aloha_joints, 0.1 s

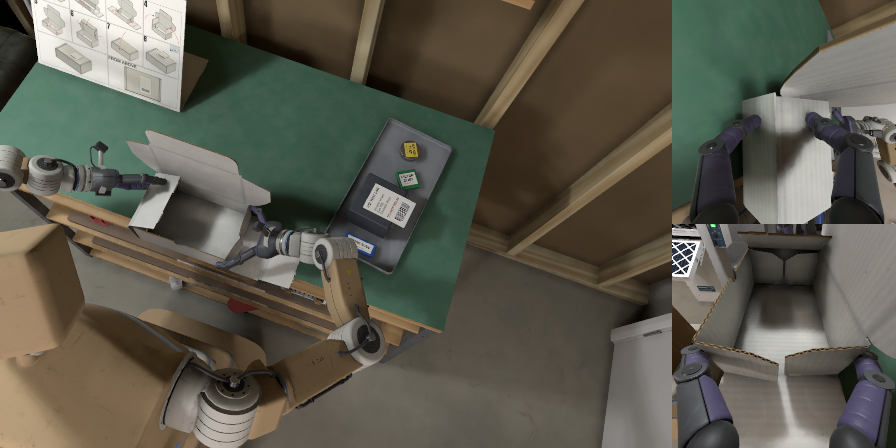R joints 48 41 -58 85 -54 22 122, 398 -98 46, 0 88 -47, 100 -1 0, 126, tips 0 -85 138, 0 81 140. L joints 71 54 -101 114 -9 -11 -127, 440 118 80, 46 -71 -53, 0 -59 81, 52, tips 0 33 146, 0 -35 147. Torso joints 490. Base. Camera 39 -371 1230, 37 3 -93, 32 -94 9
[1.242, 0.942, -1.754, 1.991, -0.162, -0.199, -2.219, 0.41, 0.000, 0.033, 0.146, 0.000, -0.035, 0.147, 0.836, 0.709, -1.021, 1.491, -0.939, 0.379, 2.131, 1.00, 0.000, -0.085, 0.138, 0.000, 0.081, 0.140, 0.490, 0.000, 0.000, 0.000]

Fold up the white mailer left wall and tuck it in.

[1.267, 0.841, -1.770, 2.099, -0.245, -0.588, -2.220, 0.40, 0.000, 0.034, 0.146, 0.000, -0.033, 0.147, 0.832, 0.704, -1.024, 1.485, -0.936, 0.379, 2.125, 1.00, 0.000, -0.071, 0.145, 0.000, 0.059, 0.148, 0.490, 0.000, 0.000, 0.000]
